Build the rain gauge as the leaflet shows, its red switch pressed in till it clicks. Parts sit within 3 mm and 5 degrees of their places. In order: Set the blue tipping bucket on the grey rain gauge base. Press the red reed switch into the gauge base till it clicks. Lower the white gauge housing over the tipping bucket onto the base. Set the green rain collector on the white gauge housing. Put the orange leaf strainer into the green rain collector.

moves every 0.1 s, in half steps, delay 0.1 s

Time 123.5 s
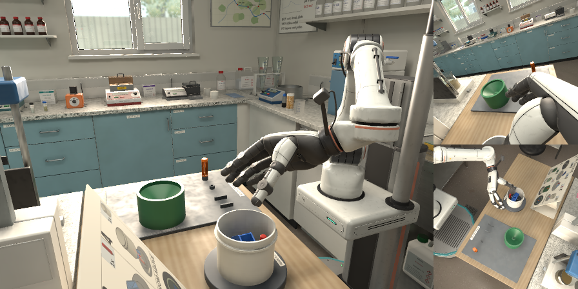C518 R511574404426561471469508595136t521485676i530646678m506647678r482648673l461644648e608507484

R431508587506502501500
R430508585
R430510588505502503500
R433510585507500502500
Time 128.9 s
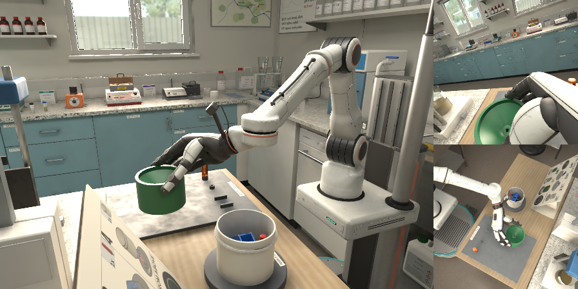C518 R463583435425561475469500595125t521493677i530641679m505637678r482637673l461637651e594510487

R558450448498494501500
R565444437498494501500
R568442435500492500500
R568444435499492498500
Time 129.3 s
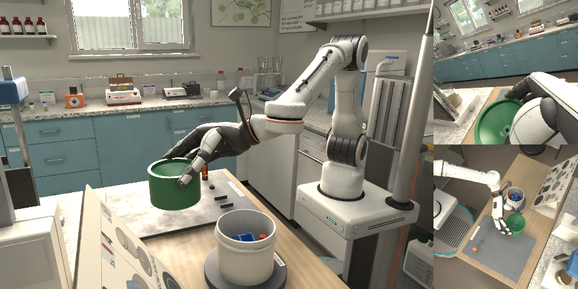C518 R476572423426561472465500594125t521493677i530641679m505637678r482637673l461637651e599508488

R568446435497492500500
R571450432498492501500
R573458431498490501500
R576468428498490501500
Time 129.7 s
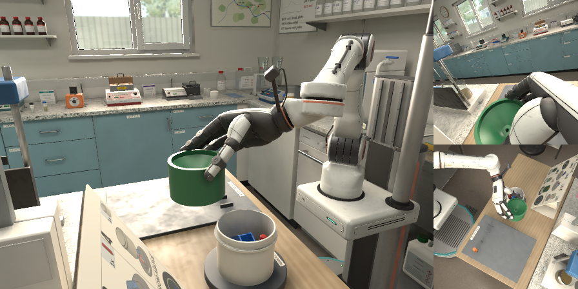C518 R491561408427561468460501592125t521493677i530641679m505637678r482637673l461637651e604507487

R574480430498492501500
R579492426500492500500
R576504428500492500500
R560520444500492500500
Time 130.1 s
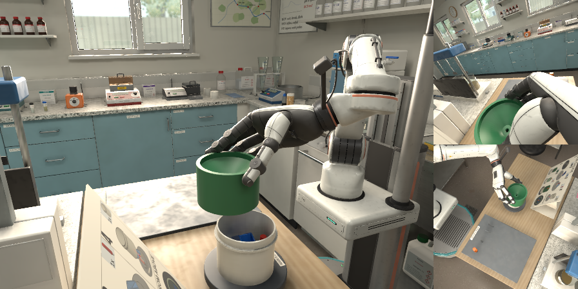C518 R508558391429561464455500589125t521493677i530641679m505637678r482637673l461637651e607508482

R536534468
R516532487
R504514499
hold
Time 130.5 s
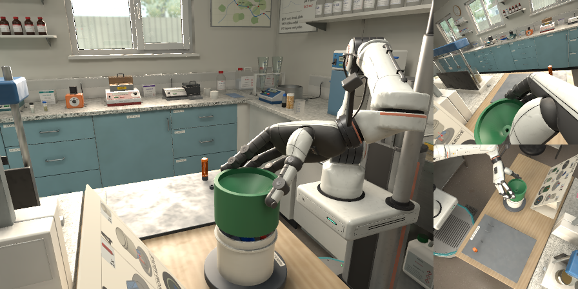C518 R515564384430560462453500588125t521493677i530641679m505637678r482637673l461637651e608510477

hold
hold
R500510503
R499520506497500500500t502524503
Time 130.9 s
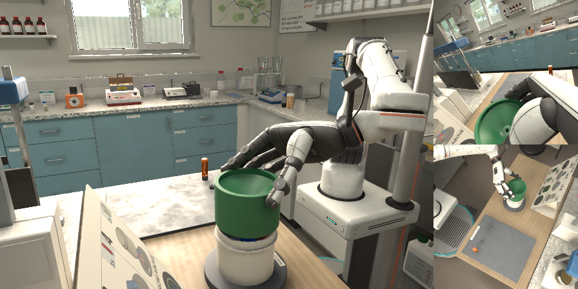C518 R515564384430561462453501588125t521493677i530641679m505637678r482637673l461637651e608510477

R499520506
R501510504
R503510503
R501512502
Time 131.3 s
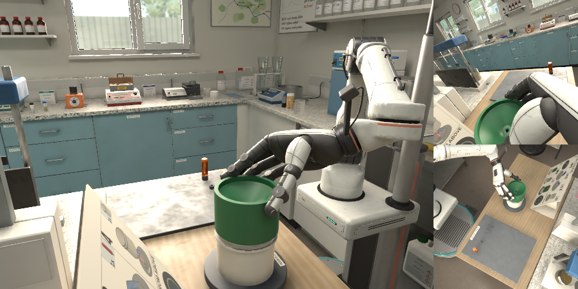C518 R515569384430560461453502588125t521492677i530641679m505637678r482637673l461637651e608510477

R500512503
R500510503
hold
R503502503
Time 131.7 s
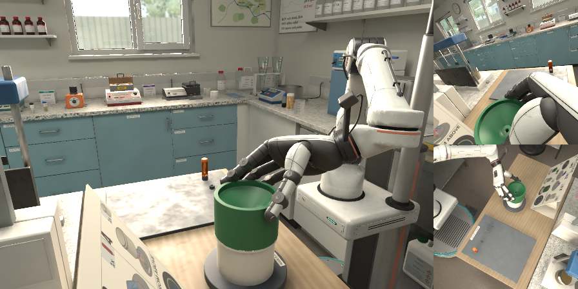C518 R515571384430560461452501588125t521492677i530640679m505637678r482637673l461637651e608510477

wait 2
Rt501519503i499494501m500495500
Rt500506501i500498500m500498500
Rt500499500i500501500m500501500
Rt500499500i500502500r500502500l500501499
Rt500499500m500502500r500503500l500502499
R500500503m500503500r500503500l500503499
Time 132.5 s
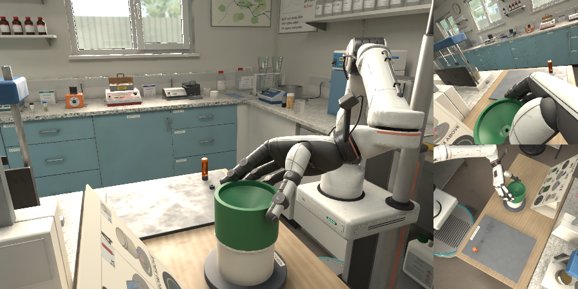C518 R515572384430560461452501588129t522489676i531641679m506638678r482638673l461637651e608510476

Rt500498500m500504500r500504500l500503499
hold
Ri499502499
hold
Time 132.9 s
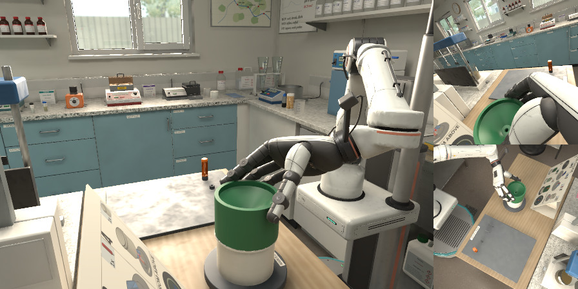C518 R515572384430560461452501588133t522487676i531641679m506641678r482642673l461641649e608510477

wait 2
Ri499503499
Ri499504499
Rt499501500
hold
Ri501500500
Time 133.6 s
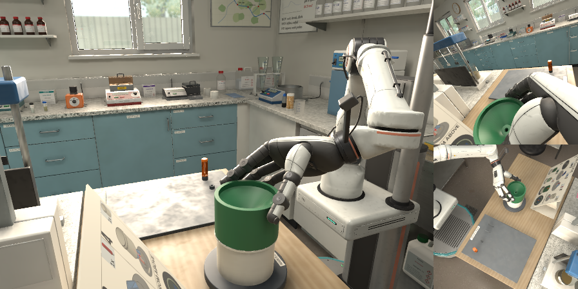C518 R515572384430560461453501588134t521487676i529644678m506642678r482643673l461641649e608510476

Rt500499500i501501500m500505500r500505500l500503499
Ri500503499r500506500l500504498
Rt501499500m500504500r500504500
Ri500502499
hold
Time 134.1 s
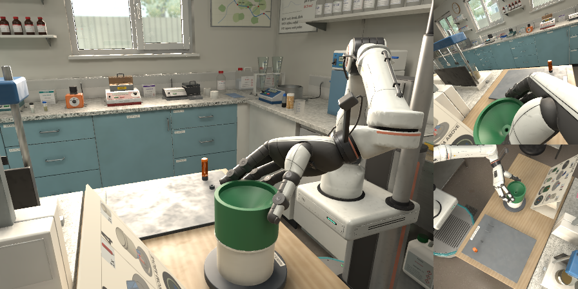C518 R515572384430560461453501588136t521486676i530645678m505647678r482648673l461644647e608510476

R501494502
R505480503
R509462505i500505499
R513444510
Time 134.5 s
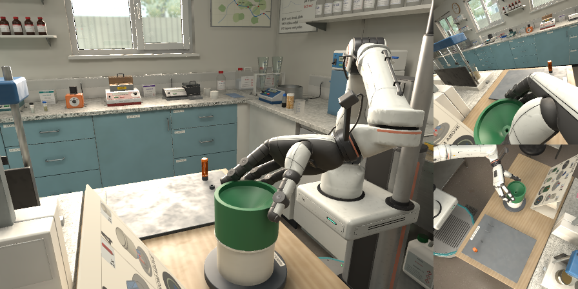C518 R515570384430560461453501588136t521486676i530642679m505647678r482648673l460645647e608510477

R514434511l500501500
R513444510
R509462505
R504480502
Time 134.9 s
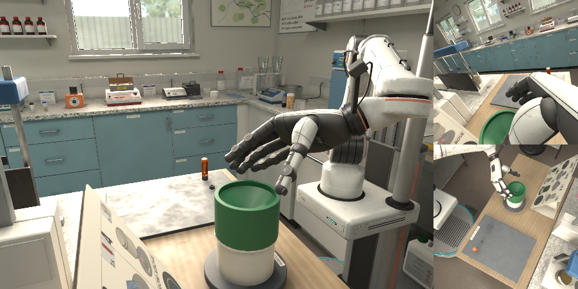C518 R518558386430560461452502588136t521486676i530647677m505647678r482648673l461645647e610508481

hold
hold
hold
hold
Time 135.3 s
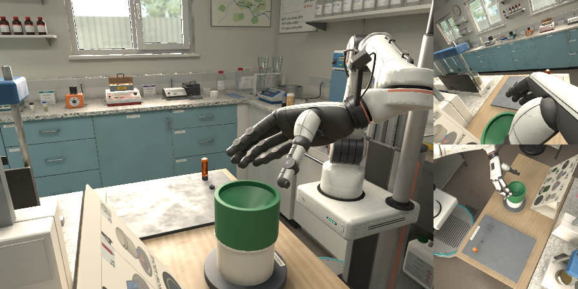C518 R519556386430560461453502588136t521486676i530647677m505647678r482648673l461644647e610508482

Ri499500500m500491500r500498500
Rt500499500i496501500m500464492r500472500l501490504
Ri493501499m501430465r501428479l504452506
Rt500499499i493500499m503430436r503419443l509418477
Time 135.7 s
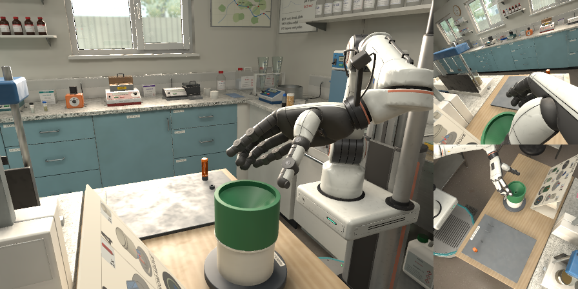C518 R519556386430560461453502588127t521485676i527648677m505619673r482627673l462635652e610508482

Rt500499500m503460446r503447430l508428438
Rm502488472r502483452l504469436
Rm501497490r501498482l500496466
Rm500499493l500502490
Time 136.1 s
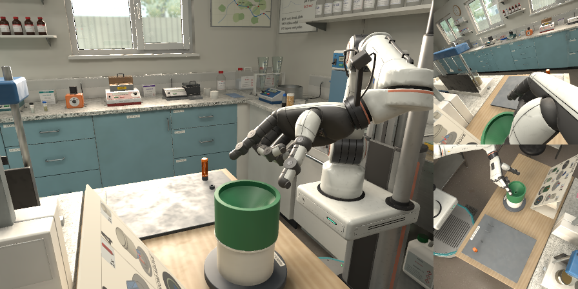C518 R519556386430560461453502588097t521484675i522643678m509562612r485556601l469554591e610508482

Rm500500495r500500497l501501496
Rr500500497l501500497
Rr500500497l500500498
Rr500500497l500500499
hold
Rr500501498
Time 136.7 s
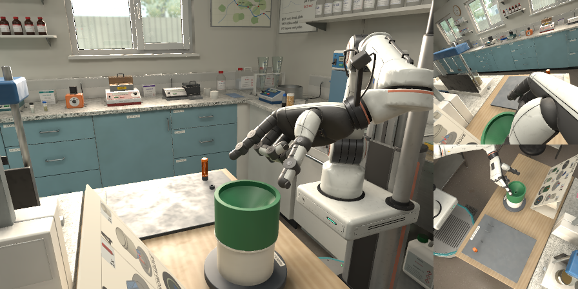C518 R519556386430560461453502588096t521484675i522643678m509562606r486556595l470555584e610508482

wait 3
R496498527500504500500t500509501i500498500
R489500553502508499500t500514501i500493500
R480500580500512497500t500515501i500492499
R477504596501516494500t500513500i500493498
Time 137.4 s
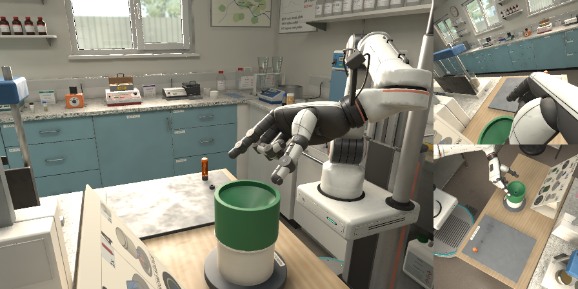C518 R517556391429561464455501589085t522493676i522638679m509562606r486557594l470555584e610507484

R476508607501518494500t500513500i500492499
R476512607502518496500t500513500i500489500
R476516604502516496500t500512500i500486500
R478520606502518493500t500511500i500487500
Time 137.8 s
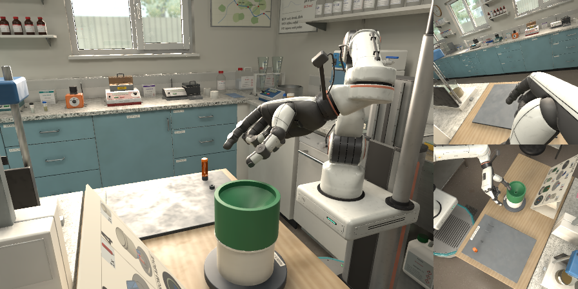C518 R513558411428563470464503593065t522508676i522628678m509562606r486557594l470555584e612504496

R479522604502518493500t500510500i500487500
R478526606502518496500t500509500i500490500
R479528602502516496500t500503500i500495500m500500499r500500499
R481530603503516495500t500498500r500500501
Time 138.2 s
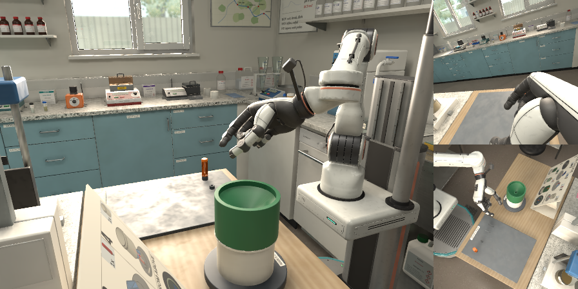C518 R508563434427566479475503597042t522522677i522610678m509562606r486557594l470555584e615503505

R482530602502516496500t500502500i500499500r500500501
R482532605502516496500t500508499i500492499m500500499r500500499l500500499
R485532605502516496500t500502500i500499500m500500501r500500499l501500500
R488530605505516496500t500506500i500495500m500501500
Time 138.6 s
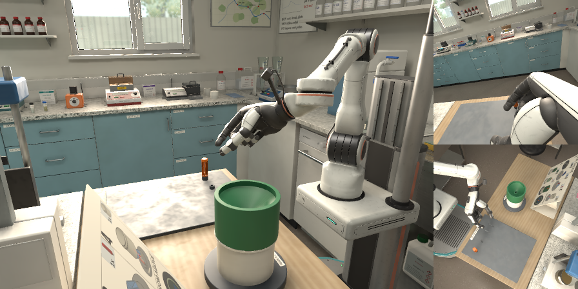C518 R503571459428568488487503599035t522527676i522605678m509562605r486557594l470555584e619503512

R491528603505514496500t499498501i499503501m500500501r500500501l500500501
R492530604503514497500
R489534601503514497500
R485540592504512499500t500499500i500501500
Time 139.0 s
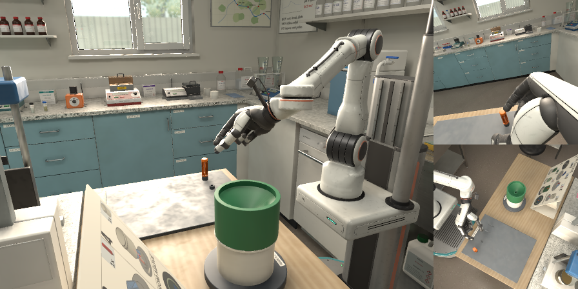C518 R501577482429570496497502600034t521528677i521605678m509562605r486557594l470555585e624503517

R481542562503508500500
R478536530
R485522510502504499500
hold
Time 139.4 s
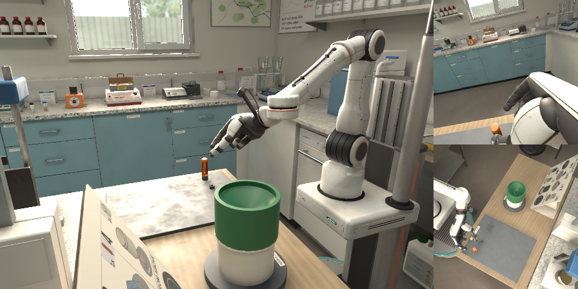C518 R497586496429570501502501600035t521527677i521606678m509561606r486557594l469555585e624503515

hold
hold
hold
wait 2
R500500500
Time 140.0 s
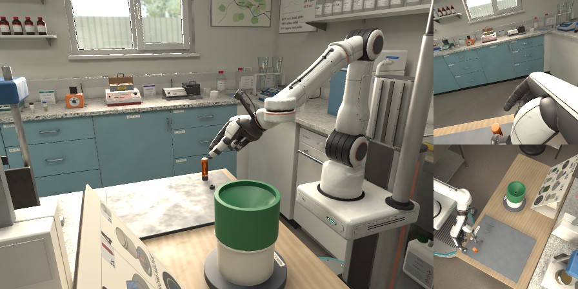C518 R496587496429571502503500600035t521527677i521606678m509561606r486557594l469555585e623503514

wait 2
R493510501t500504500i500496500
R486522499t500506500i500494500
R483524498t500506500i500494500
R486520501t501506500i500494500
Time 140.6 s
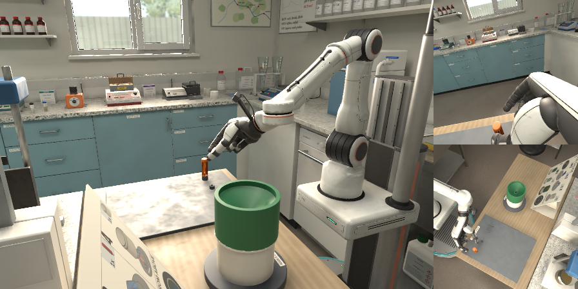C518 R495589496429571502503500600032t521529677i521604678m509561605r486557594l469555585e620503512

R488516502t500505500i499494500
R493512501t500505500i500494500
R493510501t500505500i500493500
R493508501t500505500i500493500
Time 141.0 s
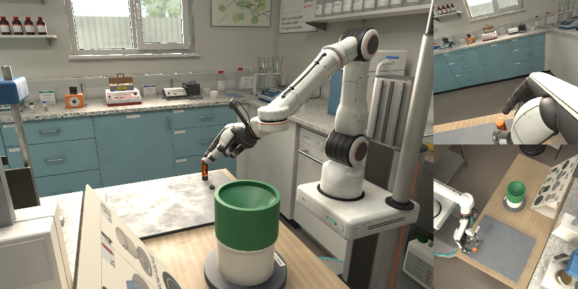C518 R492593496429571502503500600021t521536677i521597679m509561605r486557594l469555585e616503510

R493510501t500506500i500493500
R493510501t500505500i501493500
Rt500506500i501493500
Rt500506499i501493499
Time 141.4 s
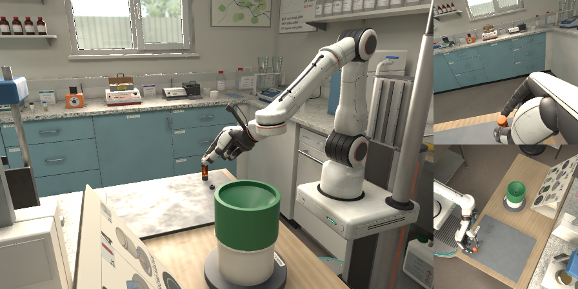C518 R490596496429571502503500600010t522543677i522588679m509561605r486557594l469555585e614503508

Rt500503499i500495499
R501500502t500509497i501490497m500500497r500500497l501501497
Rt501514496i502485495m500499495r500500496l501501496
R501498502t502516495i503484494r500500496
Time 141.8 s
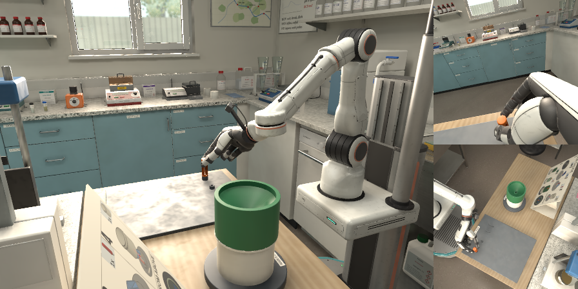C518 R490596496429571502503500600006t521545677i522584679m509562605r486557593l470555584e614503508

R501488502t502517495i503484494m500500495r500500496l501501496
R501476502m500500495r500500496
R500464500i502484495m500500496r500500496l501501497
R500460500m500500496r500501496l500501497
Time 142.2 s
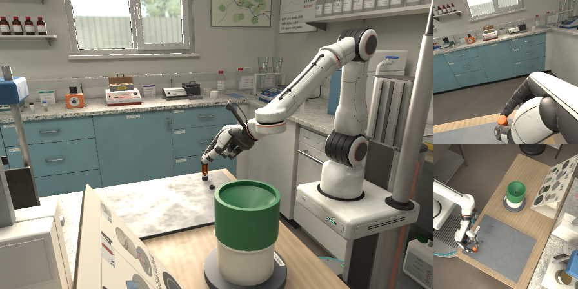C518 R490594496429571502503500600005t522546677i523583678m509561598r486557588l470557579e615503509

R500462500m500500496r500501496l500501497
R500466503
R500480503m500500496r499501496l500501497
R501494502
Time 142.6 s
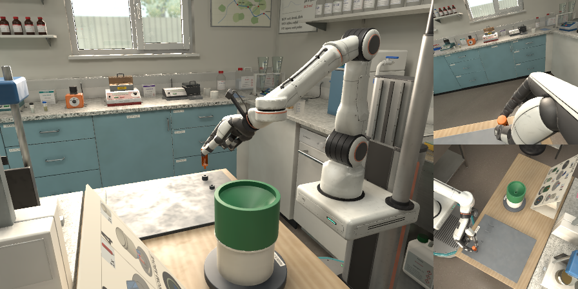C518 R490585496429571502503500600005t522546677i522583678m509561594r486558583l470558575e619503511

Rm500501497r499502498l500501498
hold
R500498497m500502498r500502499
R504488479500496500500
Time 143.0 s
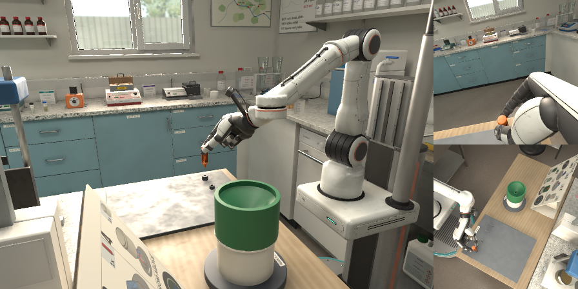C518 R490585496429571502503500600005t522546677i522583678m509562590r486559580l469559573e619503511

R506476457500494500500
R510464433500492500500
R512458413500490500500
R514454403498486501500
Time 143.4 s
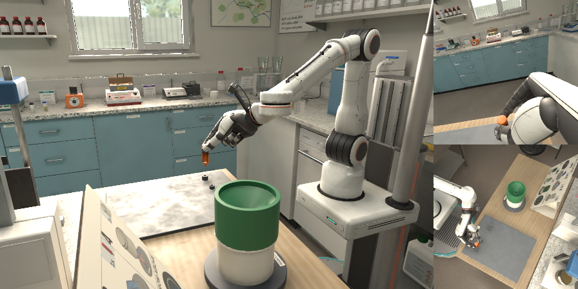C518 R491580487429571499499500600006t522546677i522583678m509564589r486560580l469559572e619503511

R514454403497486500500
R514454406499486498500
R516454405500484500500
R516454405498484501500
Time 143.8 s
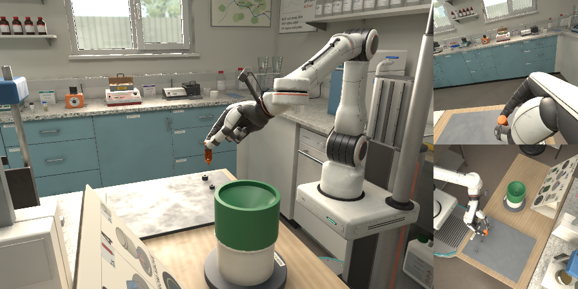C518 R495570465430571493490500600006t522546677i522583678m509564589r486560580l469559572e616503509

R517454406498484501500
R518452405497484500500
R520452404497484500500
R523452404500482500500
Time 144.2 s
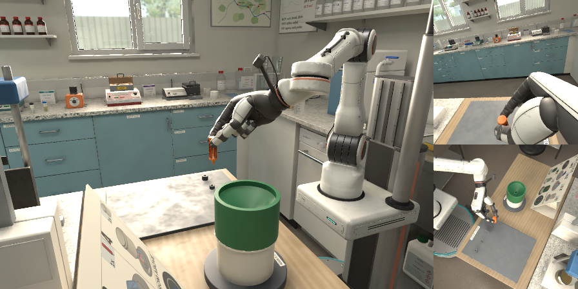C518 R498560444431571485480501598006t522546677i522583678m509564589r486560580l469559572e613503504

R524456409500482500500
R525458407498484501500
R527460406498484501500
R528466405498482501500
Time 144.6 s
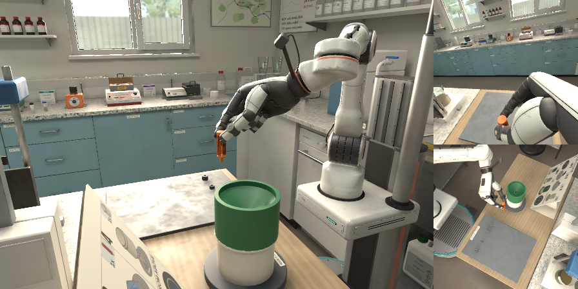C518 R503551425433571478469500595006t522546677i522583678m509564589r486560580l469559572e610504496

R530474404497482500500
R530490401497484500500
R527510403498486501500
R523540414498488501500
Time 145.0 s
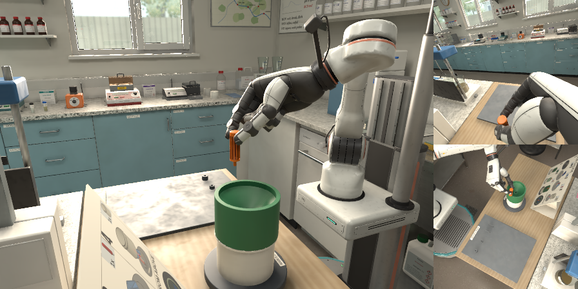C518 R510545400437572470458501591006t522546677i522583678m509564589r486560580l469559572e608507486

R517560432498492501500
R510562461
R504550486
R501526502497496500500
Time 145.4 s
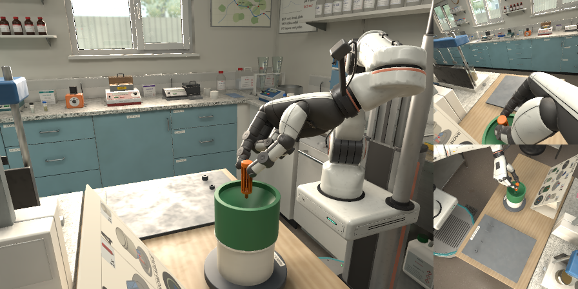C518 R514556384438571467454500589006t522546677i522583678m509564589r486560580l469559572e606511475

hold
hold
hold
hold
